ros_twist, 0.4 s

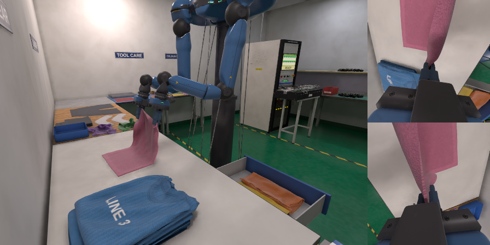R 435 -188 979, 27 -2 -96, 96 -9 27, 8. L 445 31 999, 26 -2 -96, -96 9 -27, 4. Base. Camera 898 840 1278, -59 -75 -29, -78 62 -1

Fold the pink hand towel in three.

right_twist: {linear: {x: -0.097, y: 0.009, z: -0.081}, angular: {x: 0.01, y: 0.08, z: 0.00}}
right_gripper: {position: 0.005}
left_twist: {linear: {x: -0.096, y: 0.009, z: -0.079}, angular: {x: 0.00, y: 0.05, z: -0.01}}
left_gripper: {position: 0.000}
cmd_vel: {linear: {x: 0.000, y: 0.000}, angular: {z: 0.000}}
